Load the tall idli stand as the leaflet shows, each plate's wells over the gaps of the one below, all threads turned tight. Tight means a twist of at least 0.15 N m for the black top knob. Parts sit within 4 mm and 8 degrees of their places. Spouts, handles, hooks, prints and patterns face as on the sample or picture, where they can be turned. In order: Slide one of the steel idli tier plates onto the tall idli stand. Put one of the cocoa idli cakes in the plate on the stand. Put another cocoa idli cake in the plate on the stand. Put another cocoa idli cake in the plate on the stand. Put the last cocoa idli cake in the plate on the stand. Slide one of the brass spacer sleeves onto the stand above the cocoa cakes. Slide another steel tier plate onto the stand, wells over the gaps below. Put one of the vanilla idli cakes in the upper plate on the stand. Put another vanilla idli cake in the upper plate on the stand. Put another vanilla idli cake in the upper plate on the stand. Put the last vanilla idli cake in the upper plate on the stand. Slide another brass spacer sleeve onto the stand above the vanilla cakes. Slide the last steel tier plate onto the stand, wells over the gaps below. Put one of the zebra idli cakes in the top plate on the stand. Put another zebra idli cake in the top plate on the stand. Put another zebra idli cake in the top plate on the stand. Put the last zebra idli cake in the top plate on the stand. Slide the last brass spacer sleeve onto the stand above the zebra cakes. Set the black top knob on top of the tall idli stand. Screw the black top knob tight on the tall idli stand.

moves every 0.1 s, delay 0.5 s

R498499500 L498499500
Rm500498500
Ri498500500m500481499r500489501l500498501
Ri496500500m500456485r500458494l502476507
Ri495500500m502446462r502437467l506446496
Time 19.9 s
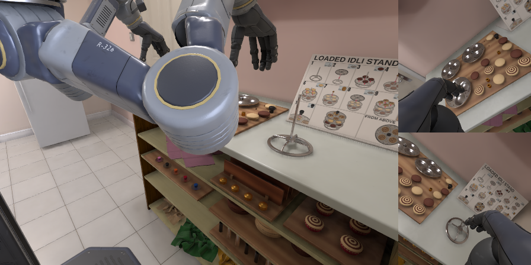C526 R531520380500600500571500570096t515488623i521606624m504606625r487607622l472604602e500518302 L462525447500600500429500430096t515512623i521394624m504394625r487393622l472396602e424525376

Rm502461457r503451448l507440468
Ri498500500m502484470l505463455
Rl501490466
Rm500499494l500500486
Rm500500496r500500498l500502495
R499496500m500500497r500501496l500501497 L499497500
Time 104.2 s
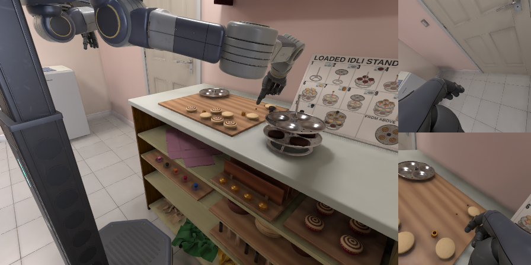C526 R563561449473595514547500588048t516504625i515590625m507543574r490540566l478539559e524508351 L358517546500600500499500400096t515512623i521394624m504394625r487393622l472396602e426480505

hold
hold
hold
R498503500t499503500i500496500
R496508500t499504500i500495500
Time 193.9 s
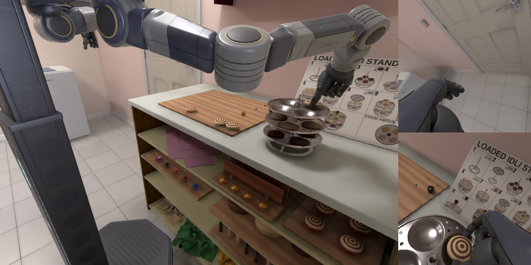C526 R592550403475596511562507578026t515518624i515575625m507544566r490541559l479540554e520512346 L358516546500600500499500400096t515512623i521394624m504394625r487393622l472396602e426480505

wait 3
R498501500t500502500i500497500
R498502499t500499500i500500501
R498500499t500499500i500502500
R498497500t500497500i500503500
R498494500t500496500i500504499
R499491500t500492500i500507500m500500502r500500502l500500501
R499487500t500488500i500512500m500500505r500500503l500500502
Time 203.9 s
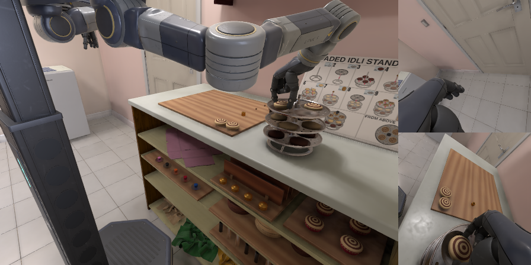C526 R566549401502600494464507593025t514518624i515574625m507544566r490541559l478541554e515510339 L358516546500600500499500400096t515512623i521394624m504394625r487393622l472396602e426480505

R498500500t501504500i500496500
R498501500t500501500i500499500
R499500500t500499500i500501500
R499497500t500498500i500502500
R499494500t500497500i500503500
R498492500t500496500i500504500
R498487499t500489500i500511500m500500504r500500502l500499502
R497482500t501488500i500512500m500500506r500499505l501498503
R492475506500501500500i500509500m500500506e502485499
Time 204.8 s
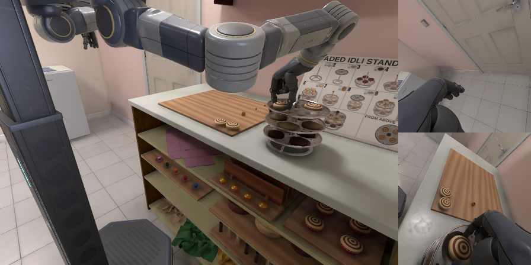C526 R565550401502600494464507593026t515518625i515574625m507544566r490541559l478541554e515510339 L358516546500600500499500400096t515512623i521394624m504394625r487393622l472396602e426480505

R484471514501502500500m500500504r500499504l501499502
R474484523501505500500t500499500l500500502
R466502531501507500500
R463512534502508501500e494514496
R463515533502508501500r500500501l500500501e495512497
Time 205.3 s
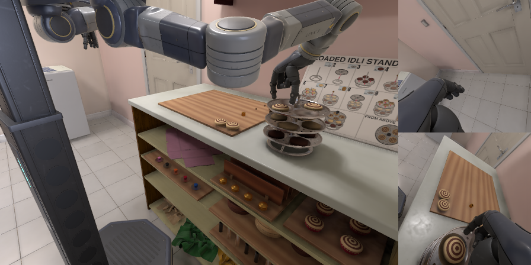C526 R565544401502600493464507593043t515507625i515586626m507544570r490541561l479539556e516508339 L358516546500600500499500400096t515512623i521394624m504394625r487393622l472396602e426480505

R465521531502508500500m500500501e494514497
R468528528502509500500
R474535523502509501500
R479541518502509501500
R486542512502508500500e489524499
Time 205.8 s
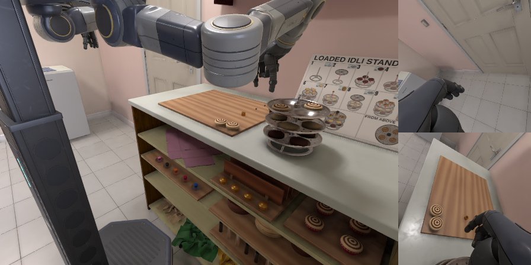C526 R551540415501600495473505596048t515503625i515590626m507544574r490540565l479539558e514508337 L358516546500600500499500400096t515512623i521394624m504394625r487393622l472396602e426480505

R491539507502507500500e488521499
R496530502502505500500e489517499
R498520500501503500500
R499510499
hold
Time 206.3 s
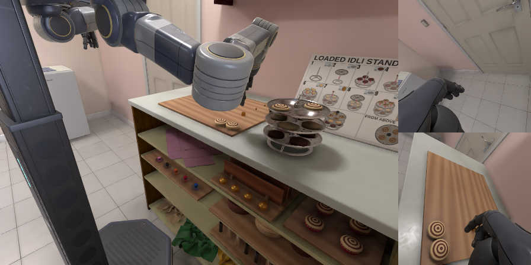C526 R536557430500600498489502599048t515503625i515590626m507544574r490540566l479539559e510519336 L358516546500600500499500400096t515512623i521394624m504394625r487393622l472396602e426480505

hold
hold
R499504499t500504500i500496500
R499509499
R499513499t500504500i500496500
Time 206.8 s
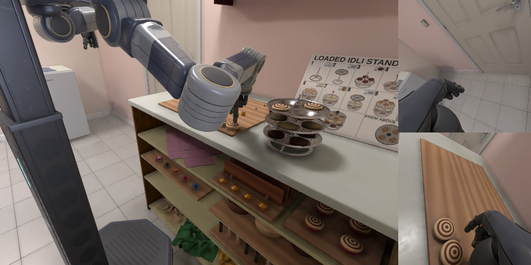C526 R534572432499600500498500600048t515503625i515590626m507544574r490540566l479539559e505527336 L358516546500600500499500400096t515512623i521394624m504394625r487393622l472396602e426480505

R500514499t500504500i500496500
R500512499i500496500
R499510499t500503500i500496500
R499505498t500503500i500495500
R499501499t500503500i500495500
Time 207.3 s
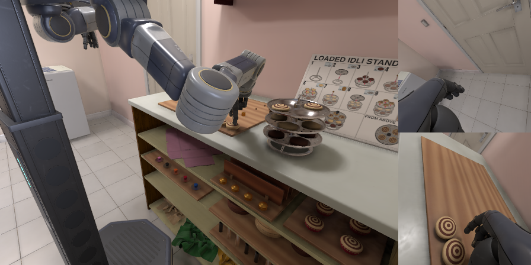C526 R534574432499600500497500600043t515506625i515586626m507544574r490540566l479539559e505528336 L358516546500600500499500400096t515512623i521394624m504394625r487393622l472396602e426480505

Rt500503500i500495500
Rt500504500i500495500
Rt500504500i500495500
Rt500502500i500497500
Rt501505499i501495499m500500497r500500498l500501498
